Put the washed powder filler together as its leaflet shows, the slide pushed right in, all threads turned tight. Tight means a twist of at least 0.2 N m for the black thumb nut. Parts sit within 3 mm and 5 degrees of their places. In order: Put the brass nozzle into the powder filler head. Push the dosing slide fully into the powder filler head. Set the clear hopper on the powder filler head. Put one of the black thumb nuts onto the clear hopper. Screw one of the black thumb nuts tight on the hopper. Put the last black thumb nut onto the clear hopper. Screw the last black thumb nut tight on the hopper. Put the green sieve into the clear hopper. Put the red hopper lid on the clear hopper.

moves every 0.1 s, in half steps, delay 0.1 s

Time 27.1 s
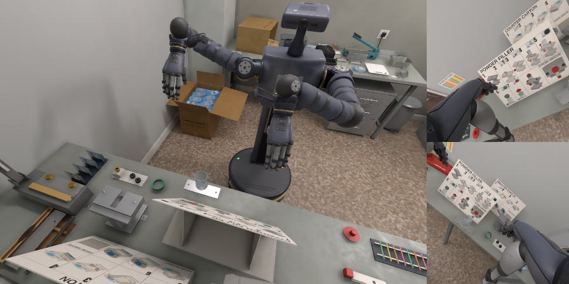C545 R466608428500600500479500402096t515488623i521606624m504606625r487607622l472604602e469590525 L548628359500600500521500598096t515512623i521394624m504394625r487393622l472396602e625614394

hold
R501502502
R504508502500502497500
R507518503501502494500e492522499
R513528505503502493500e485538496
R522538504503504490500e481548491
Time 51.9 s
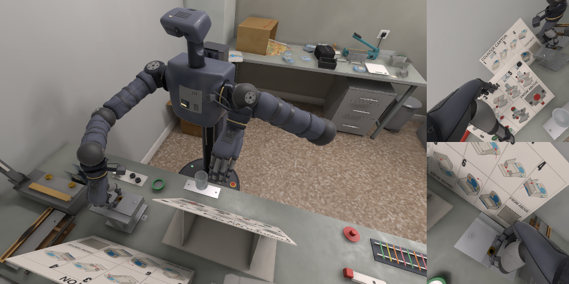C545 R410669338513593535472537412012t516527624i515564625m507544566r490542559l478540553e381636416 L506626345500600500547500588096t515512623i521394624m504394625r487393622l472396602e590614371

R500500500i499503501r500500504l500500503
Ri499503501m500500502r500500502l500500502
Rm500500502r500500502
Rl501500502 Li499500500m500507500r500502500
Ri500503500m499500502r500499501 Li497500500m500533494r500520501l501508504
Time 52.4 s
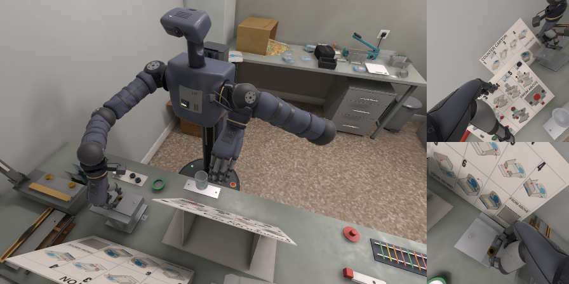C545 R410669338513593535472537411014t515526624i515566625m507544571r490541564l478539558e381636416 L506626345500600500547500588096t515512623i521394624m504394625r487393622l472396602e590614371

Rr500499501l501500501 Li495500500m501555473r501551487l503537506
Ri500504501m500500502r500499501 Lm502549457r502561457l507561486
Ri499504501 Li497500500m502525462r502539448l506551460
Lm501507480r502513465l504524457
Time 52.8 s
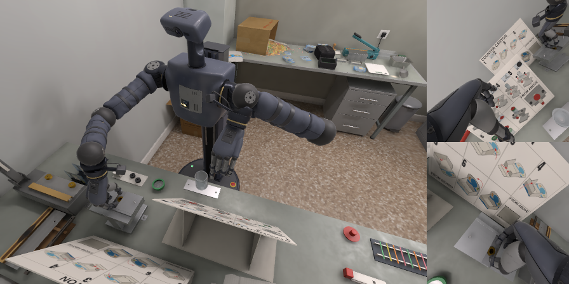C545 R410669339513593535472537411014t515526624i515567625m506544574r490540566l479539559e381636416 L506626345500600500547500588075t515512623i517396624m505449598r489448605l475437606e590614371

Lm500502493r501501488l500503472
Lm500501495l500500492
R498496501 L505502497500498500500t500496501i500508501m500500496r500500496l500500496
R498466504 L530510484500486500500t500488501i500516501
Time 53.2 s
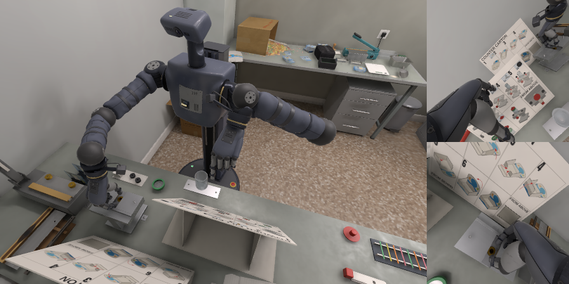C545 R410669339513593535472537411014t515526624i515567625m507544574r490540566l479539560e381636416 L506626345500600500547500588072t515512623i515395624m506457577r490460570l479461562e590614371

R494432512e486456500 L557518469500474500500t500487501i500515501
R482424540498502501500i500498500e459450522 L575522464500468500500t500487500i500513500
R469432571495502503500 L579524463500466500500t500488500i500513500
R461444587491504504500 L577524463500464500500t500487500i500512500
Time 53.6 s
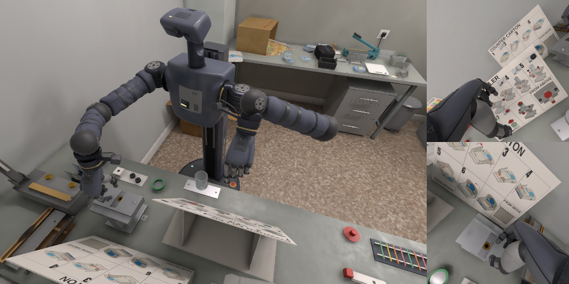C545 R408658342513593534471536411016t515526624i515570626m507544574r490540566l479539560e377629417 L517629339500600500532500595048t515498624i515413625m506456574r490460566l479461560e596615379

R455452591486508505500e430486574 L573524461499464498500t500488500i500505500
R456460593486508505500e428478588 L574526459499464498500t500489500i500505500
R459462593487508507500e434470594 L577526460499464498500t500498500i500506500
R458462596489506505500e444464597 L580526460499464498500t501485497i502520496m500500497r500499498l501499498
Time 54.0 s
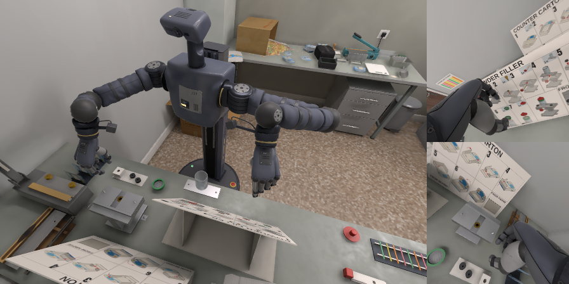C545 R398646364510597522464524410015t515526624i515568626m507544574r490540566l479539560e358624439 L536636329500600500501500600026t515482624i515425625m506456574r490460566l479461560e604615392

R458464596491506504500e454474597 L578526461500464500500t500500499i500501500m501500500r500499500l500499500e513504525
R458464596489506505500 L575524461500466500500t501485497i501511497m500500499r500500499l500500499
R457466595489506505500 L576524458499466498500t499504501i499491501m500500502r500500501l500500501
R457464595491506504500 L577526460499464498500i499493501
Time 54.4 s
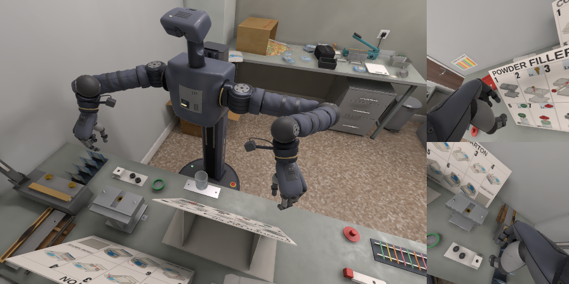C545 R390639383507599514460516410015t515526624i515568626m507544574r490540566l479539560e351620456 L552641321499600501478499597014t516475623i516434624m507457573r490460566l479461559e605616395

R457464595492506506500 L578526461499464498500m500500501
R459464593490506507500 L578524461499464498500
R459466588491506504500 L577524460499464498500
R464472577492504503500 L576524458500466500500
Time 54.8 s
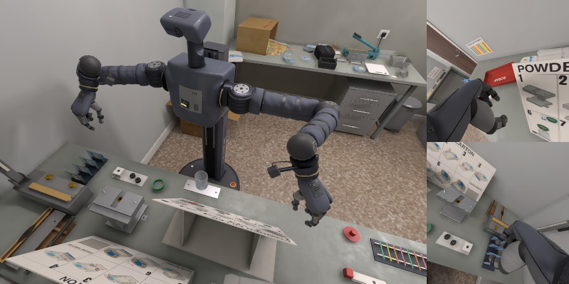C545 R381631403503600505455506411015t515526624i515568626m507544574r490540566l479539560e347618480 L569646312500600501452500588021t515478624i515428625m506457574r490460566l479461560e606615396

R471478563493504505500 L576526458500466500500
R484486536 L574526459499464498500
R495496511500500500500 L571526462499464498500
L563526465499464498500
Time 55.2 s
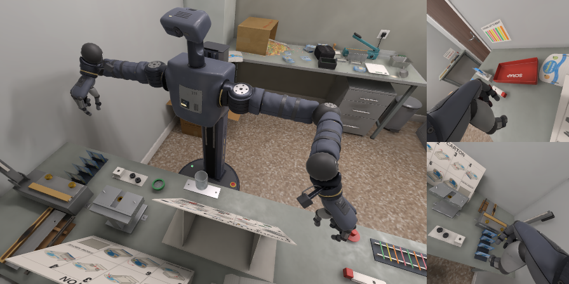C545 R374626417500600500452500412015t515526624i515568626m507544574r490540566l479539560e349617498 L586652303500600501430499571022t515479624i515428625m506457574r490460566l479461560e604615393

L552524470499464498500
L544520476499466498500
R500500500 L540518481499466498500
L544524479500468500500
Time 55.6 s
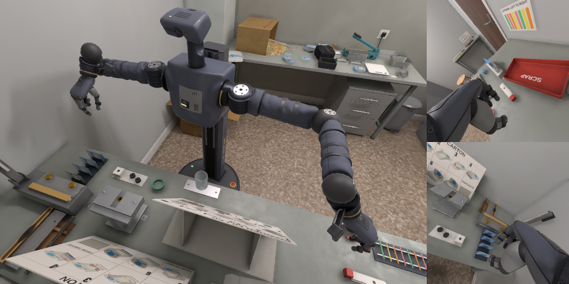C545 R374626416500600501452501412015t515526624i515568626m507544574r490540566l479539560e349617498 L600658295500600500412500547022t515479624i515428625m506457574r490460566l479461560e600617384

L547536474500474500500
L552552470500484500500
L553566472
L540570481
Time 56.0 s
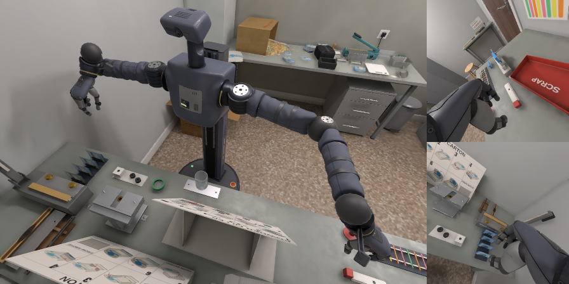C545 R374626416500600501452501412015t515526624i515568626m507544574r490540566l479539560e349617498 L609666290499600501405499532022t515479624i515428625m506457574r490460566l479461560e596619379

L523566488
L509554496
L502540499
L500522500
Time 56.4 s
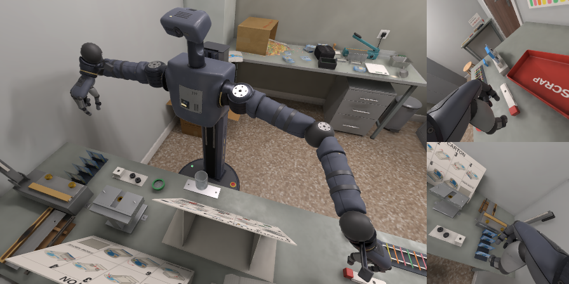C545 R374626416500600501452501412015t515526624i515568626m507544574r490540566l479539560e349617498 L616680287500600501405499532022t515479624i515428625m506457574r490460566l479461560e594622376

hold
hold
hold
hold
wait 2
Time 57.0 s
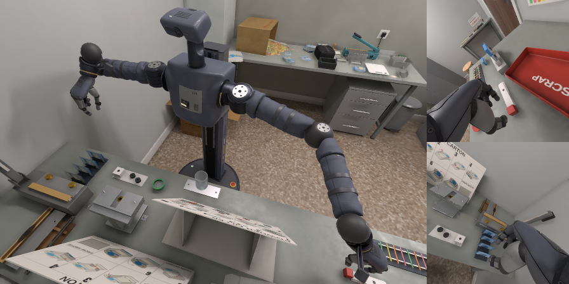C545 R374626416500600501452501412015t515526624i515568626m507544574r490540566l479539560e349617498 L616683287500600500405500532022t515479624i515428625m506457574r490460566l479461560e594623376

L500522497499500498500
L501544494
L501554494e489508488
L503550498
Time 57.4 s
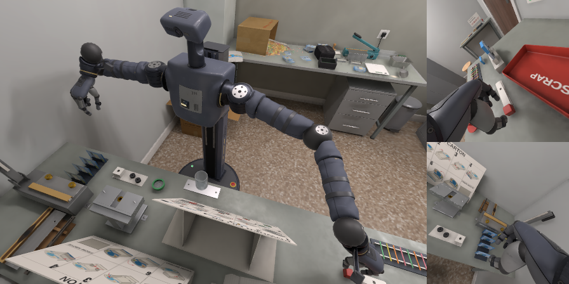C545 R374626416500600501452501412015t515526624i515568626m507544574r490540566l479539560e349617498 L616691286500600500405500532022t515479624i515428625m506457574r490460566l479461560e592625374

L502538499
L500530500
L498516501
hold
